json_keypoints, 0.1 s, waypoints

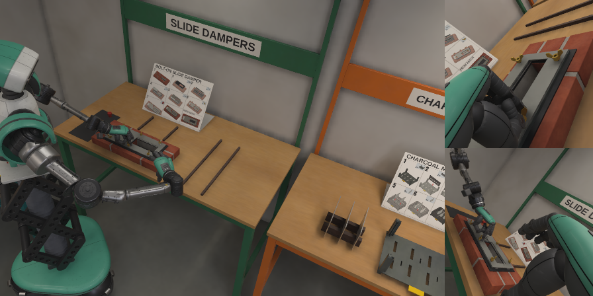R 476 -300 238, -1 65 -76, 0 76 65, 96, tips 15 -8 124, 21 102 125, 4 103 125, -13 103 121, -27 98 105. L 458 89 72, 30 -15 -94, -94 14 -32, 0, tips 21 -44 80, 16 -53 126, 6 -44 74, -10 -40 66, -22 -39 60. Base. Camera 119 -1430 1397, 39 64 -66, 88 -46 8
{"right": {"points": [477.3, -378.0, 329.2, 475.6, -344.4, 200.3, 475.8, -256.2, 275.2], "thumb": [15.2, -8.1, 124.2], "index": [20.8, 102.3, 125.3], "middle": [4.4, 102.9, 125.2], "ring": [-12.5, 103.0, 121.2], "little": [-27.2, 98.3, 105.4]}, "left": {"points": [421.8, 106.7, 185.3, 448.8, 90.6, 69.0, 467.5, 87.7, 75.5], "thumb": [21.3, -44.5, 80.3], "index": [16.3, -53.2, 126.1], "middle": [5.9, -43.8, 74.3], "ring": [-9.8, -39.9, 66.5], "little": [-22.2, -38.8, 60.0]}, "base": [0.0, 0.0, 0.000]}

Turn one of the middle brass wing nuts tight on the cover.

{"right": {"points": [475.2, -378.3, 330.1, 474.4, -344.5, 201.2, 474.5, -256.3, 276.5], "thumb": [15.2, -8.2, 124.1], "middle": [4.4, 103.5, 125.2], "ring": [-12.5, 103.7, 122.0], "little": [-28.0, 101.5, 103.3]}, "left": {"points": [409.3, 99.7, 185.7, 435.9, 83.1, 69.5, 454.6, 79.9, 75.9], "thumb": [21.2, -44.6, 80.4], "index": [15.8, -51.9, 125.2], "middle": [5.9, -43.9, 74.2], "ring": [-9.7, -39.8, 66.6], "little": [-22.5, -38.8, 60.9]}, "base": [0.0, -0.2, -0.001]}
